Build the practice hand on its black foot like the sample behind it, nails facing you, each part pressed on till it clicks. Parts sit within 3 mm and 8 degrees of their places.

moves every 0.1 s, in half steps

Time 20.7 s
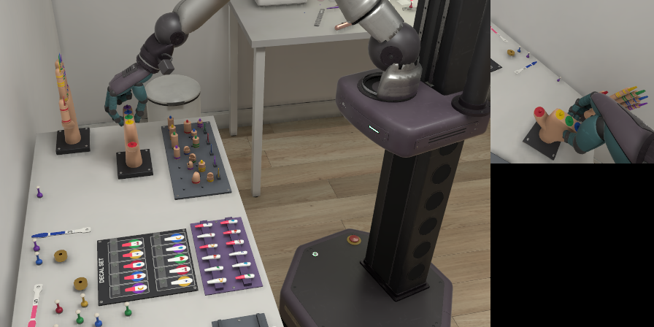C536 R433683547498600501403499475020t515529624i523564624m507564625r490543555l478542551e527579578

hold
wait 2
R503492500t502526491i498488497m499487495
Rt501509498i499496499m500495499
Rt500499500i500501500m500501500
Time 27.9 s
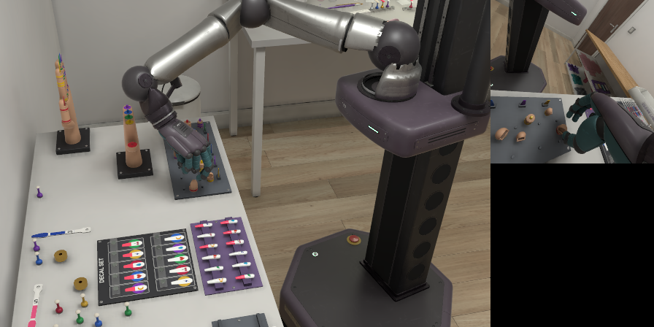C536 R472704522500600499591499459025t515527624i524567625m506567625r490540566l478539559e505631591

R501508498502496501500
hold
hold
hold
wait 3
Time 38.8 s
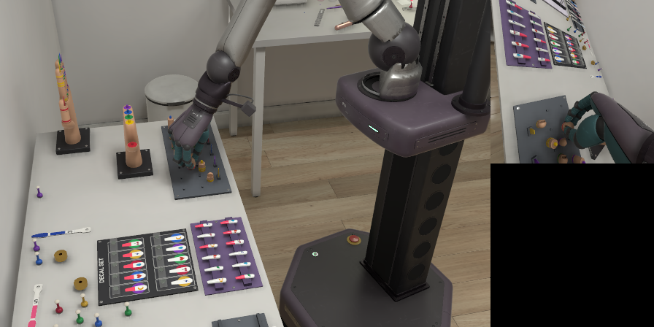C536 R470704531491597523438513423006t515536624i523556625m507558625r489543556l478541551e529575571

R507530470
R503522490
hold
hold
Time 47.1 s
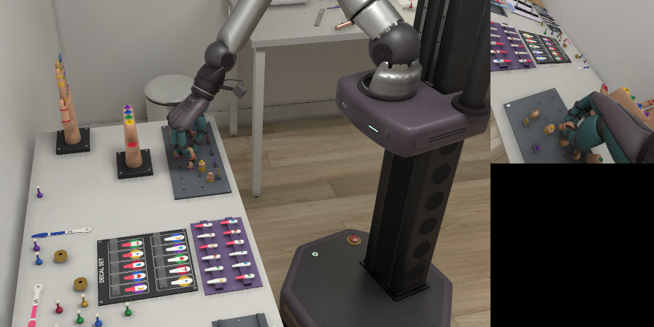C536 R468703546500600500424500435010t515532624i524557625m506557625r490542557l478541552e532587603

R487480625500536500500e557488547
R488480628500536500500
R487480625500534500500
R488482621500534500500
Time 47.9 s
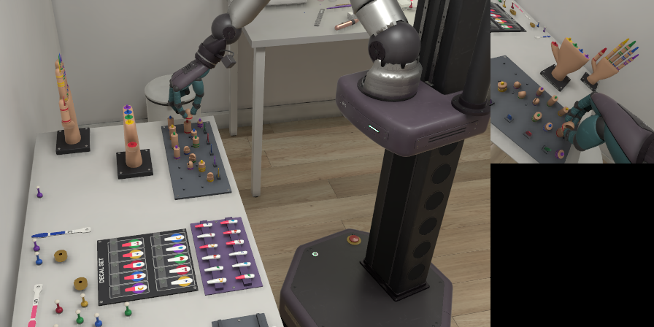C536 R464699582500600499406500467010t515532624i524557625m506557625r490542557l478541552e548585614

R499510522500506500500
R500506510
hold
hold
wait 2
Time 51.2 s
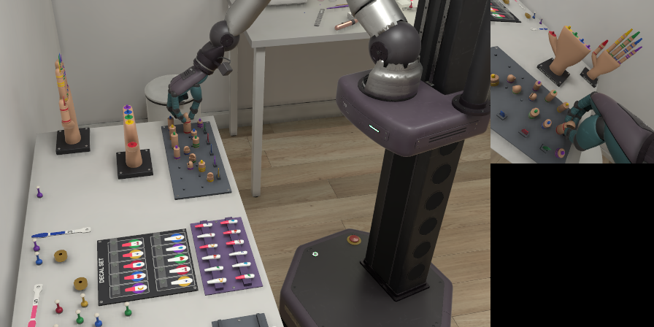C536 R463704584500600501405501469007t514534623i524556624m506557624r489543556l478542551e543586612

hold
R504508501
R503504500
R503500500
R501498498
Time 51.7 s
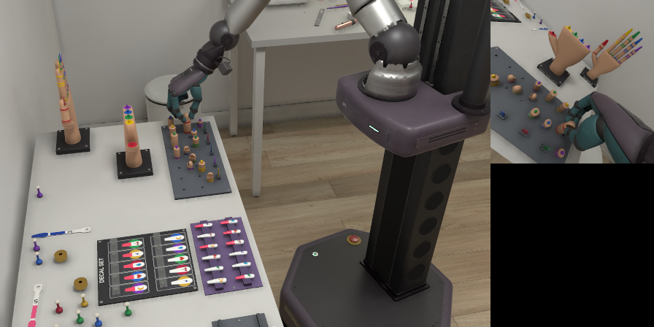C536 R463704584501600501405501469007t514534623i524556624m506557625r489543556l478542551e543586612

hold
hold
Rt504523491i497488495m499488494
Rt501508498i499496499m500496498
Rt500499500i500501500m500501500
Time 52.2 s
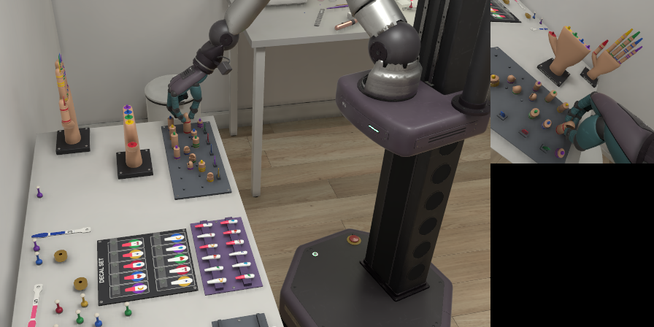C536 R462704584501600501405501469009t514533624i524556625m506558625r489543556l478542551e543585612

Rt500497500i500503500m500503500
Rt500496500i500505500m500505500
R503500500t501495500i500507500m500507500r500499502l501498502
Ri500507500m500506500r500498506l501497503
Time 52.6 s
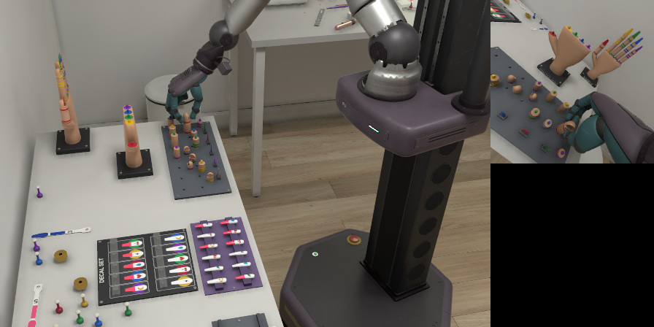C536 R463704584501600501405501469020t514528624i524563625m506564625r490542557l479541552e543586612

Rt501499500i500504500r500499504l500499504
Rm500501500l500499503
Ri500500501r500500502
Rl500500502
Rr500500502l501500502
Rr500500502
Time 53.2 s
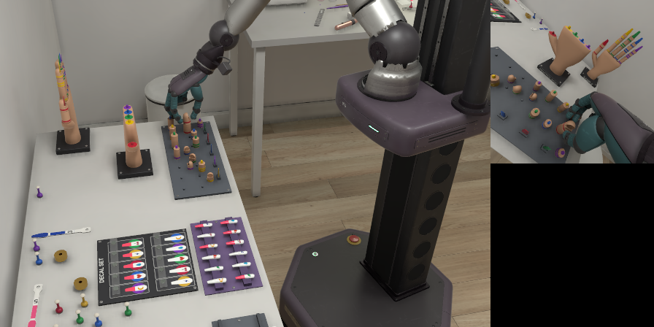C536 R463704584501600501405501469023t515528624i524565626m506566625r490541563l478539557e543585612

Rr500500502l501500502
Rr500500502
R503498500500498500500l500500502
R503498502499496502500r500499501
R505496504r500499501
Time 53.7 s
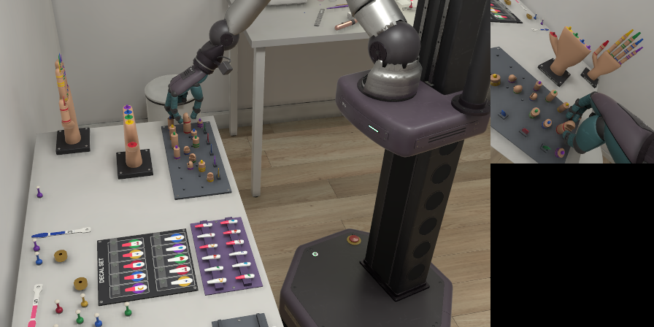C536 R463704584501600501405501468023t515528624i524565626m506566625r490541565l478539560e544586613

hold
R503498500499500502500
hold
hold
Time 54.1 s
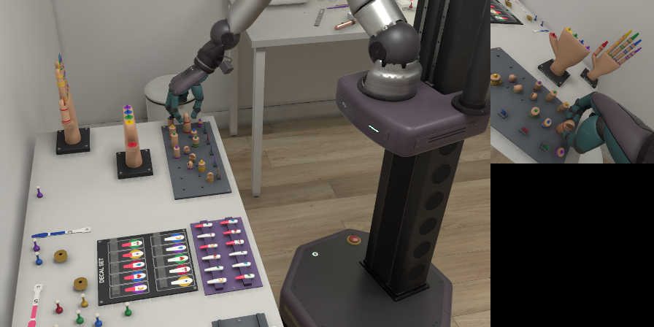C536 R463704584500600500405500467023t515528624i524565626m506566625r490540566l478539560e545587614

hold
Rt500503501i500494500m500496501
hold
Rt500504500i500493499m500495500
Rt500505500i500493500m500494500
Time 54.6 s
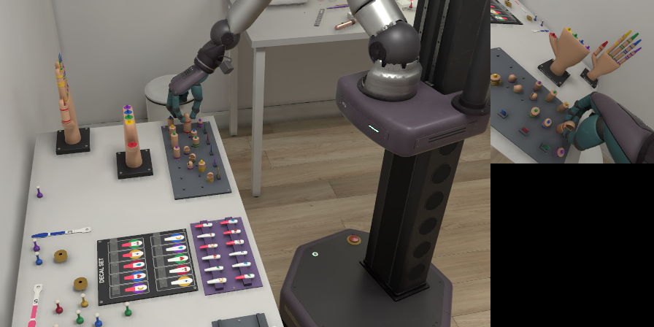C536 R463704584500600500405500467014t515531625i524559625m506561625r490540566l478539560e545587614

Rt500506500m500494500
Rt500500499i499500500m500495500
Rt500504499i499497499m500499499
Rt501509497i499495498m500497498r500500499l500500498
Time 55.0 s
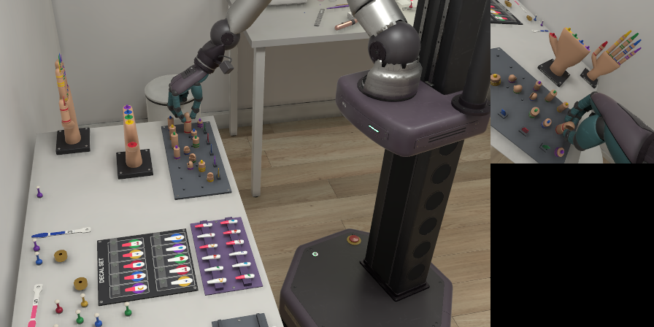C536 R463704584500600500405500467011t515531625i524557626m506558626r490540566l478539560e545587614

Rt501511497r500500497l501500497
Ri499495498
Rr500500497l501501497
Rt501508498m499496498r500500497
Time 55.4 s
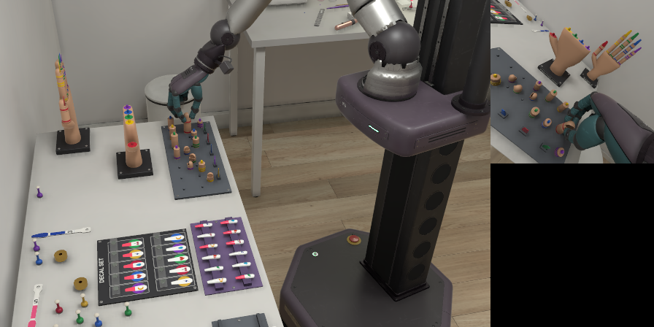C536 R463704584500600500405500467010t515533624i524557626m507558626r490540562l479540556e545587614

Rl501501498
Rr500500497l500500498
hold
Rm500497499r500501497l500500498
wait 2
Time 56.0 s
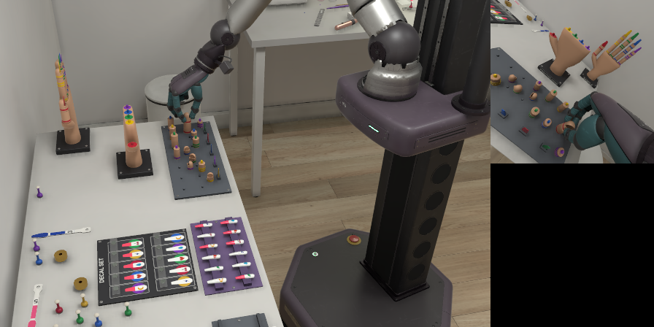C536 R463704584500600500405500467010t515533624i524557626m506558625r490541558l479540553e545587614

R503496500t501509497r500501498l500501499
R503490500i498495498m500496498
R503486500t501510497r500501499l500501499
R501482498i499494498r500501499l500501499
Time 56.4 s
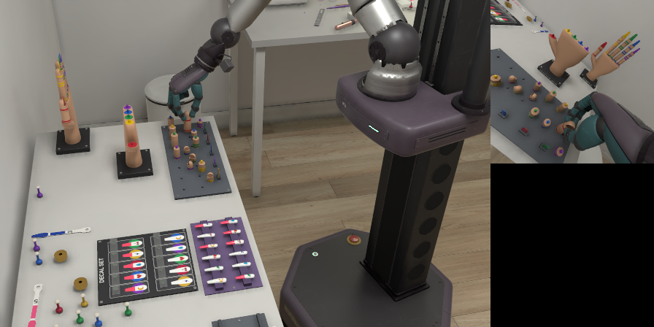C536 R463702584500600500405500467010t515533624i524557626m506558625r490542556l478541551e545586614

R500476497i499494498
R497466490
R493456480
R482446457500504500500
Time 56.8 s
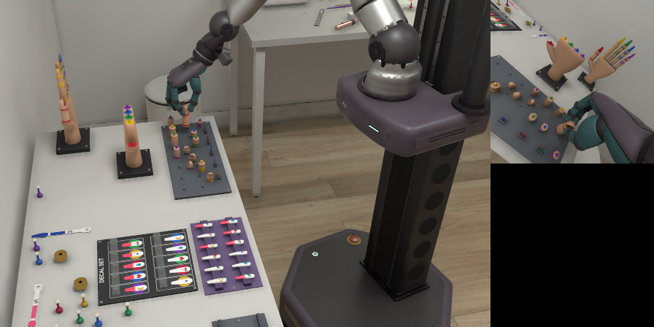C536 R462696582500600500405500468009t515533624i524557626m506558625r490542556l478542551e548584613

R472440437500506500500
R463430418500508500500
R457424406500508500500
R453420398502508501500
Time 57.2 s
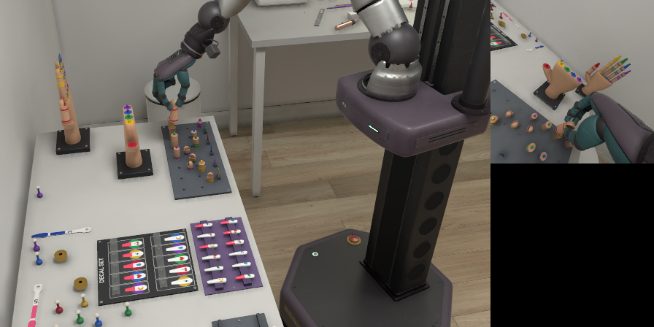C536 R455685568500600500404500472009t515533624i524557626m506558625r490542556l478542551e545575600

R453420396502510501500
R453420396500510500500
R454420397499510502500
R453420398499510502500e490484426
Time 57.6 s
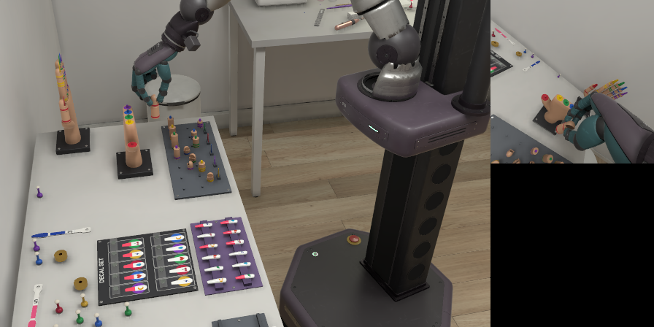C536 R447671550500600500403500478009t515533624i524557626m506558625r490542556l478542551e542569583

R453424398500510503500e487492431
R454450401502510501500e474502434
R459484408500508500500e463512433
R471526434500506500500e458520446
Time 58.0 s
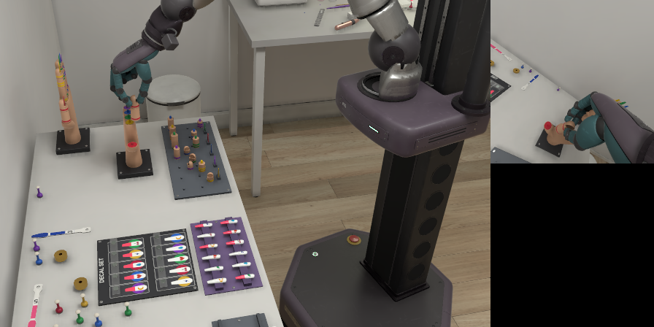C536 R438664533500600501401500483009t515533624i524557626m506558625r490542556l478542551e538569571

R485556464
R496560489
R501550498
R502530501t500510497r499501500
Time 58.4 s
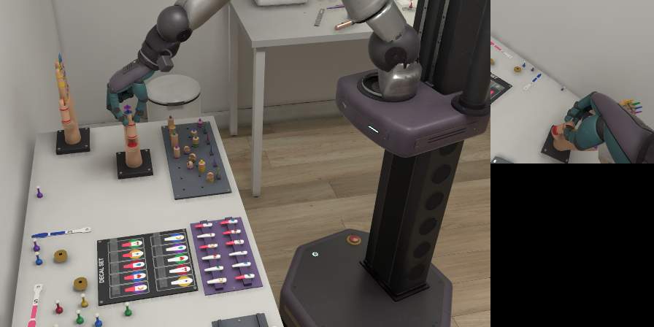C536 R437674530500600501401500484009t515533624i524557626m506558625r490542556l478542551e533572565

hold
hold
hold
Rt501508498m500497498
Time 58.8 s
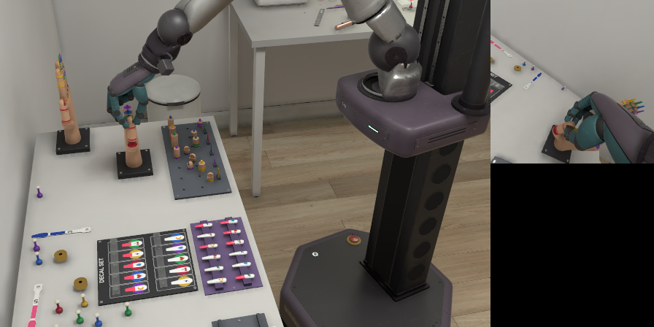C536 R437675530499600501401499484009t514533624i524557626m506558625r489543556l478542551e532573565

hold
hold
hold
R503498502
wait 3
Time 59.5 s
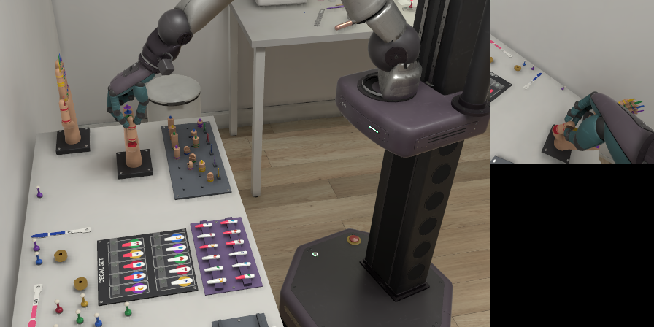C536 R437675531499600501401500484010t514533624i524557625m506558625r489543556l478542551e532572565

Rm500497499r500499500
hold
Ri499495499
Rr500499501
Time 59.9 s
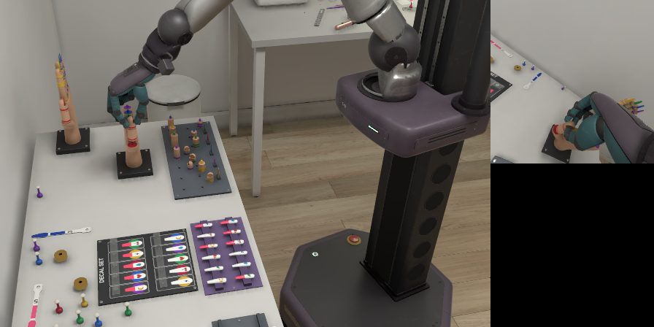C536 R437675531499600501401500484010t514533624i524557626m506558625r490542556l478542551e532572565

hold
Ri499495498r500499501
hold
hold
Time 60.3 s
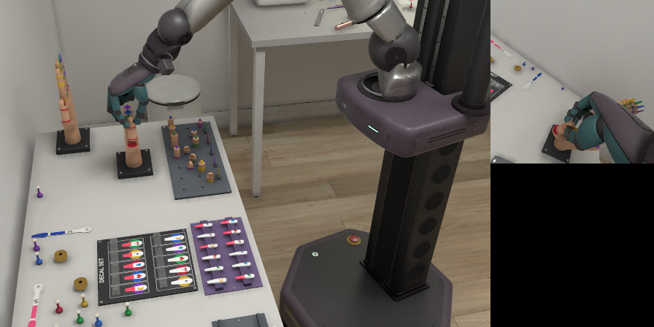C536 R437675531499600501401500484010t514533624i524556626m506558625r490541557l478542551e532572565

hold
R500500497
R499502494
R499506494
R500508497
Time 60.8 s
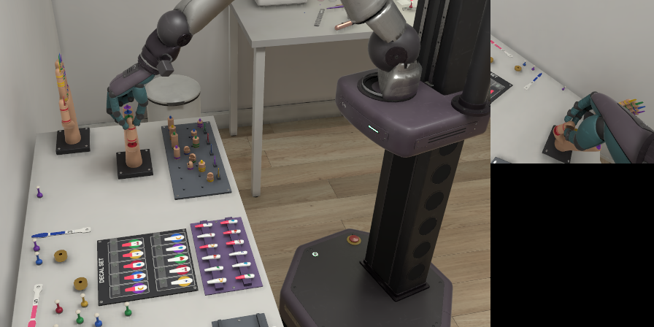C536 R437675530499600501401500484010t514533624i524556626m506558625r490541557l478542551e531573564

R500510500
R502510501
hold
hold
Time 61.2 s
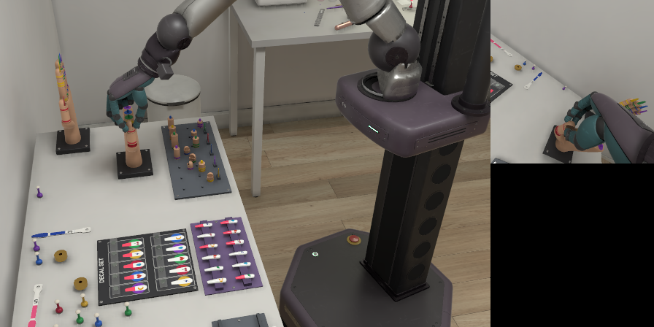C536 R437677530499600501401499484010t514533624i524556626m506558625r490541557l478542551e531573564

hold
R503496500
R503490500
hold
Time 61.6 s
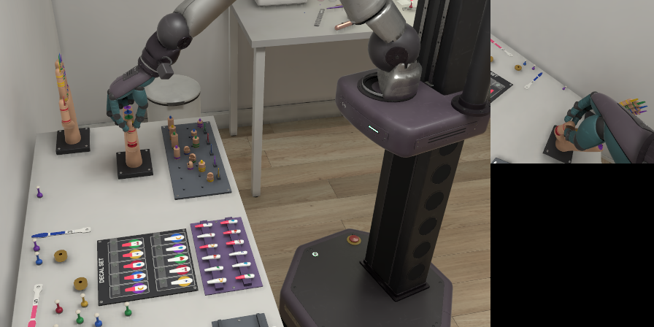C536 R437676530499600501401500484010t514533624i524556626m506558625r490541557l478542551e531573564

hold
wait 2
R499498504
R498498506
R498500506
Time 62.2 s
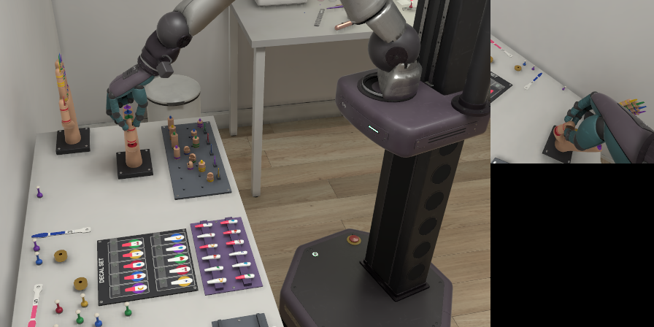C536 R437676530499600501401500484010t514533624i524556626m506558625r490541557l478542551e531573564

R500502503
R502506501
R502508501
hold
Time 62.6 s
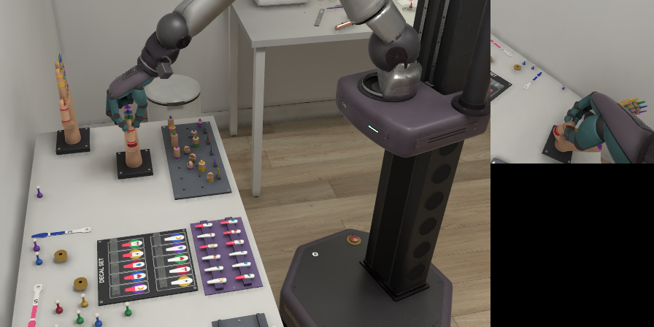C536 R436677530499600501401499484010t514533624i524556626m506558625r490541557l478542551e531573564

hold
hold
R502496501
R503492500
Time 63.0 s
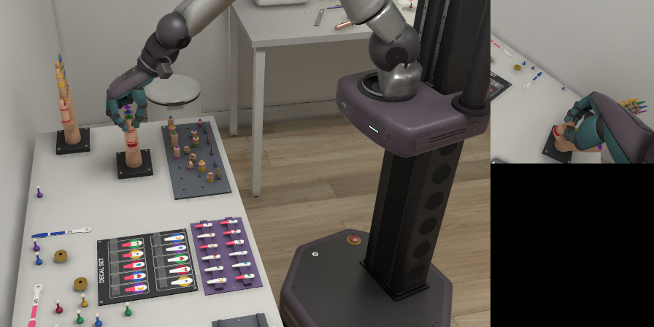C536 R436676530499600501401500484010t514533624i524556626m506558625r490541557l478542551e531574564

R502490501
hold
hold
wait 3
R504500501
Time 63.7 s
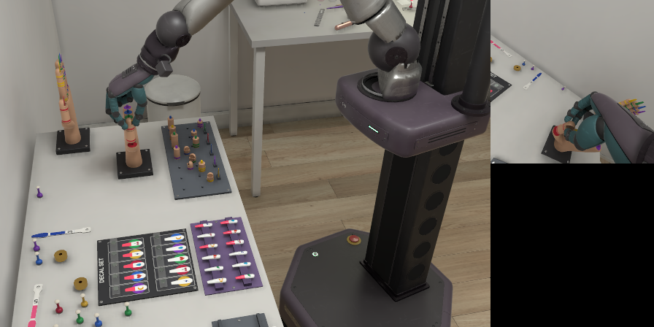C536 R436675530499600501401500484010t514533624i524556626m506558625r490541557l478542551e531573564

R504502501
R504504501
R503506500
R503508500
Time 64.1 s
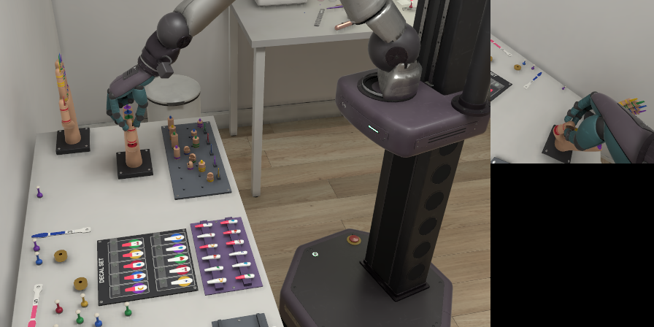C536 R437676530499600501401500484010t514533624i524556626m506558625r490541557l478542551e531573564

hold
hold
R502502501
hold
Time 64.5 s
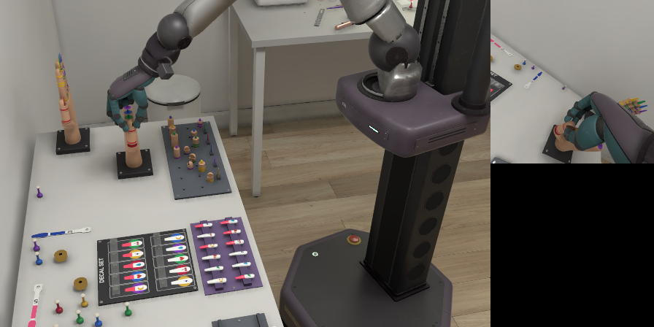C536 R437677530499600501401499484010t514533624i524556626m506558625r490541557l478542551e531573564

hold
R499508504495506496500t502509498r500499508l501497508
R498514506492512494500t503520493i498490496m500492496r500500506l501498506
R500520507492512494500t505531487i496484493m499486493r500501502l501499502
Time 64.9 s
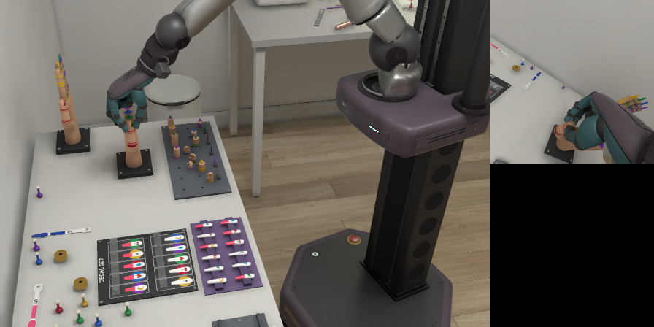C536 R436677531501600498401501488008t514534624i524556625m506558625r490540563l479539557e530574564

R504524505t505533485i496483493m499485493r500500497
R505526504r500500497
R506524502r500501497l500501498
Rr500501497l500501498
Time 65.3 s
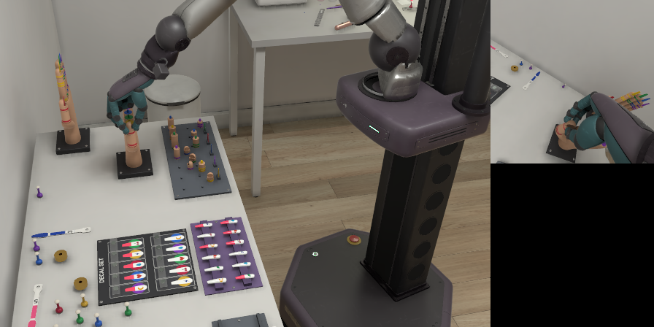C536 R437679530502600496401501490006t514535623i525555625m506558625r490541559l479540554e529575564

Rl500501498
hold
Rr500501498l500501498
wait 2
R502512504
R500504503
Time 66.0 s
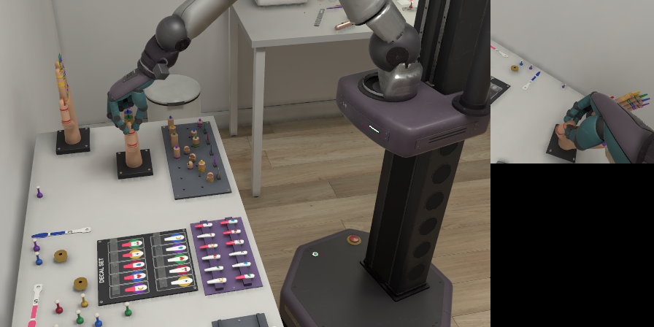C536 R437679530502600496401501490006t514535623i525555625m506558625r490542556l478542551e529575564

R499500504
R499498504
hold
hold
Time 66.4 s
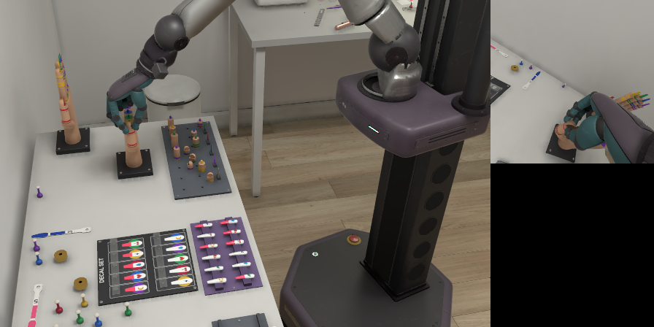C536 R436678531502600497401502490006t514535624i525555625m506558625r490542556l478542551e529575564

Rt504524490i496488495m500489495r500501500
Rt501508497i498496498m500496498r500501500
Rt500499500i500501500m500501500r500499500
Rt500497500i501503500m499503500r500499500
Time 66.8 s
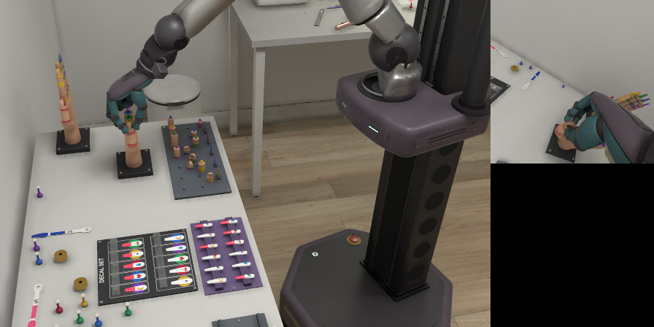C536 R436678531502600496401502490010t514533624i525557626m506559625r490542556l478542551e529575564

Rt500496500i501505500m500505500
R502500501t500493500i500510499m500508500r500499504l500498504
Rt501493500i498509499m501505500l500499503
Rt501497501i498505500r500499507l501498506
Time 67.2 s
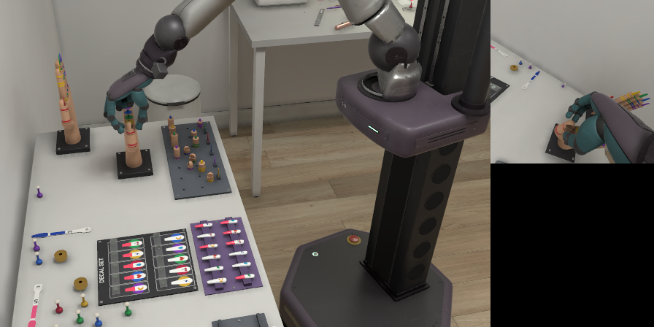C536 R436678531502600497401502490025t514526624i525566625m506566625r490541560l478540554e529575564

Rt501501500l501499503
Rt500502500i500499500r500499504l500500502
Rt500502500i500499500r500500502l500500502
Rr500500502
Rl501499503
Rl500500502
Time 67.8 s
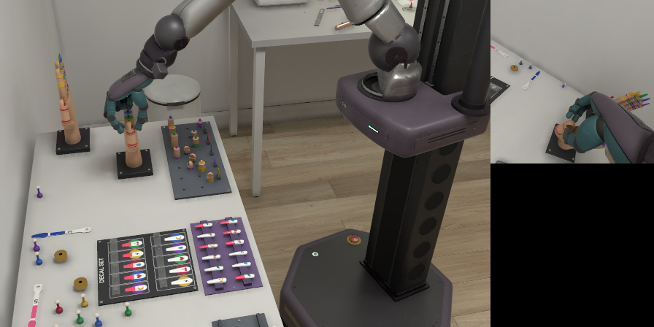C536 R436678531502600497401502490023t515528624i524566625m506566625r490540566l479539559e529575564

Rl500500501
R502496501
R502492501
R502484501
R502476501
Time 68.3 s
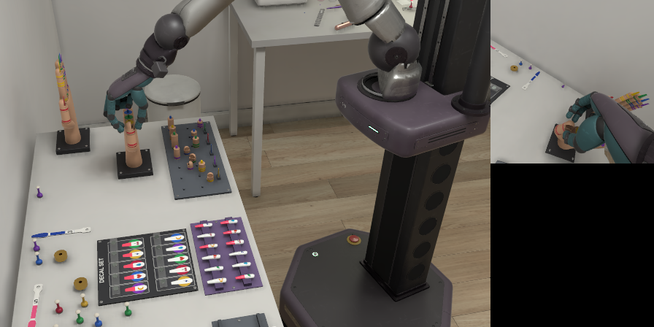C536 R436677531502600496401502490023t515528624i524566625m506566625r490540566l478539560e530574565

R502468501
R504458501500498500500
R518460506500492500500
R541472515502482501500
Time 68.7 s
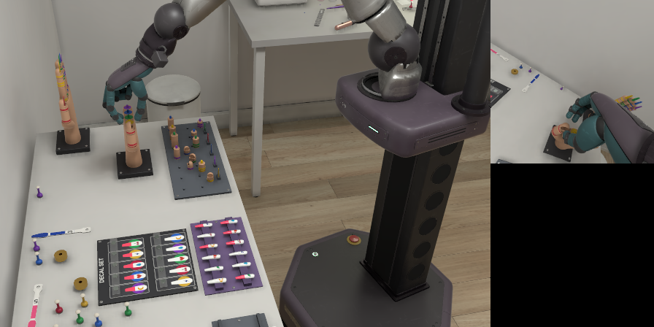C536 R437671531502600497401502488023t515528624i524566625m506566625r490540566l478539560e533572567

R565496523500472503500
R580522529500464503500
R588540532500458503500
R591550532503456502500
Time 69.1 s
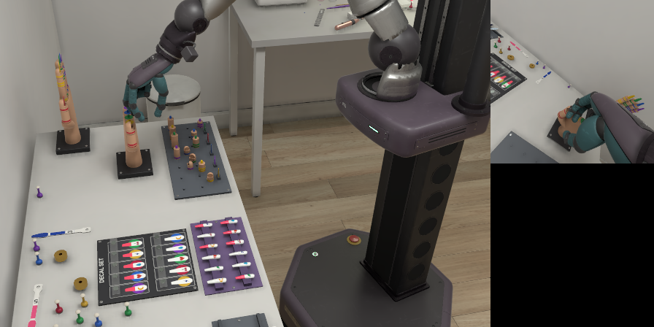C536 R449674536501600498405501469023t515528624i524566625m506566625r490540566l478539560e539570578

R591556532503458502500
R587564530502460501500
R575576526502464501500
R557592520500472500500
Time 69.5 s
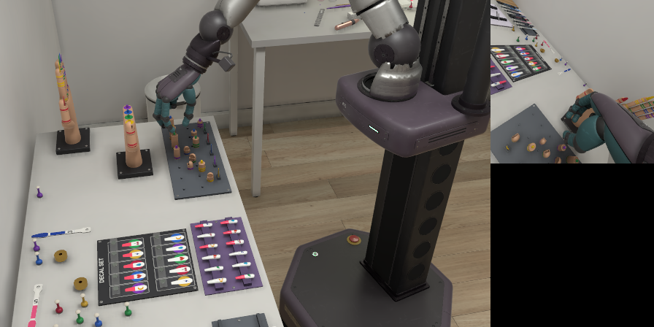C536 R464685541500600500415500447023t515528624i524566625m506566625r490540566l478539560e541574593

R538596513500482500500
R521592505500492500500
R510574500
R504556501
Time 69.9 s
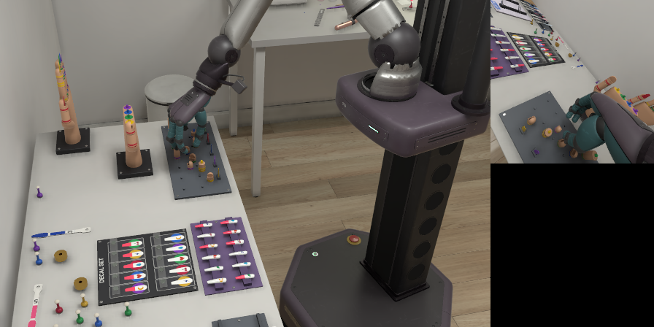C536 R469700542500600500420500441023t515528624i524566625m506566625r490540566l478539560e534580595

R502536501
hold
hold
hold
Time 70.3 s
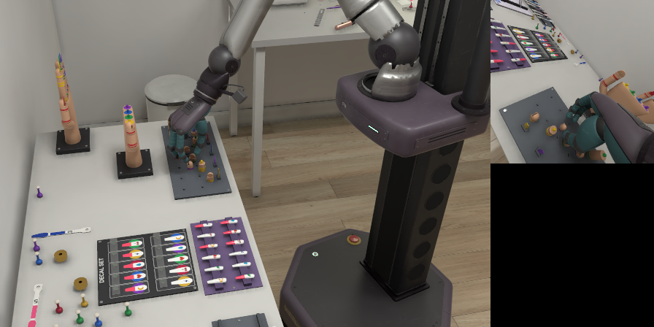C536 R469705543500600500419500441023t515528624i524566625m506566625r490540566l478539560e530582593

hold
Rt501503500i499499500m500499500
Rt501513497i499494499m500494498r500500498l500500498
Rt501506498i500497499m500497499r499500500l501500500
Rt501514496i499492498m499493498r500500498l501500498
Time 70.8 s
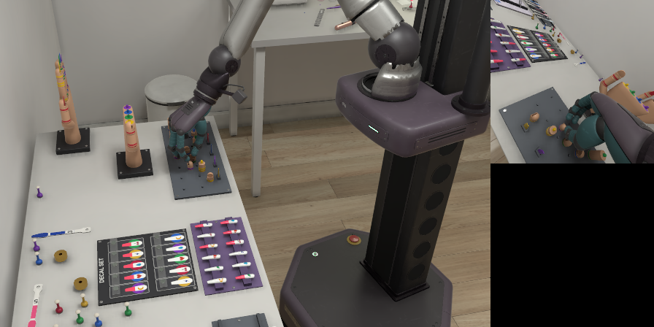C536 R469705543500600500419500441010t516537622i523562624m506562624r490540565l479539559e530582593

Rt499493502i500502501m500502502r500500501l500500501
Rr500500501l500500501
hold
hold
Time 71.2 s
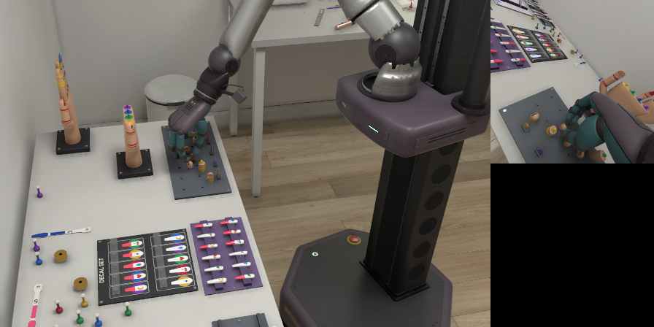C536 R468705543500600500419500441018t515531624i523563625m506564626r490540566l479539559e530582593

R501504498
R501510498
R501518498
R500524500
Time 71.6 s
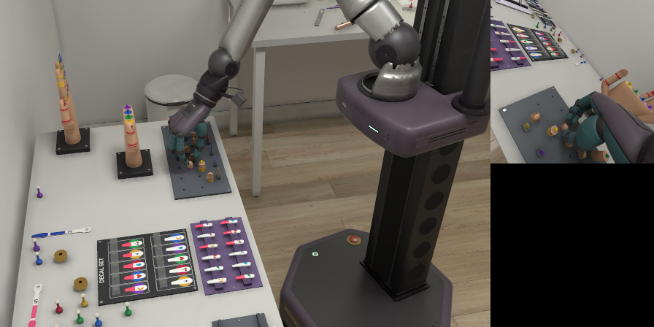C536 R468707542500600500419500441019t515530624i523564625m506564626r490540566l479539560e529583592

R502524501
R502522501
R503516500
R503512500
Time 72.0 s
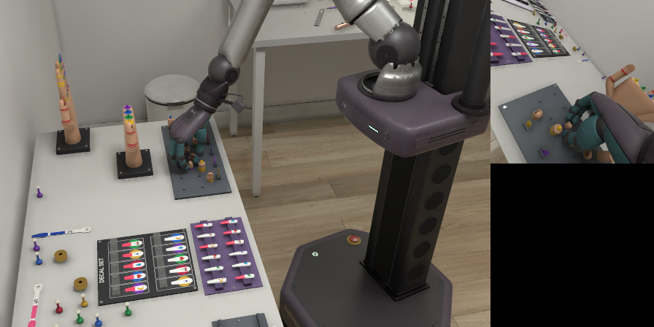C536 R468711542500600500419500441019t515530624i523564625m506564626r490540566l479539560e526585591

hold
hold
hold
Rt500506500i500495500m500494500
hold
